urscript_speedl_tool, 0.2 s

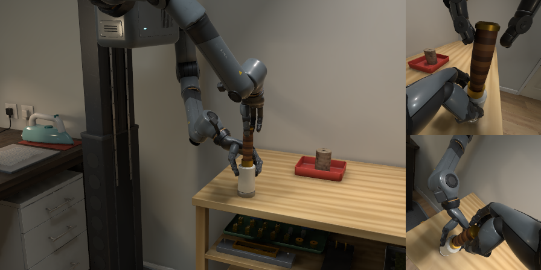R 144 377 1376, 0 100 0, 21 0 98, 36, tips 17 21 123, 26 73 125, 6 72 125, -15 73 121. L 143 519 1380, 10 74 -66, -99 0 -15, 47, tips 17 -17 123, 26 -79 125, 6 -81 125, -15 -74 121. Base. Camera 601, 0 28 96, 100 0 0

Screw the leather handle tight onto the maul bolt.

speedl(in_tool([-0.002, 0.000, -0.002, 0.03, 0.00, -2.13]), a=5) # right
rq_move(160) # right
set_thumb([0.000, 0.000, 0.000]) # right
set_index([0.000, 0.000, 0.000]) # right
set_middle([0.000, 0.000, 0.000]) # right
set_ring([0.000, 0.000, 0.000]) # right
speedl(in_tool([0.000, 0.000, 0.000, 0.00, 0.00, 0.00]), a=5) # left
rq_move(170) # left
set_thumb([0.000, 0.000, 0.000]) # left
set_index([0.000, 0.000, 0.000]) # left
set_middle([0.000, 0.000, 0.000]) # left
set_ring([0.000, 0.000, 0.000]) # left
set_base([0.000, 0.000, 0.00])
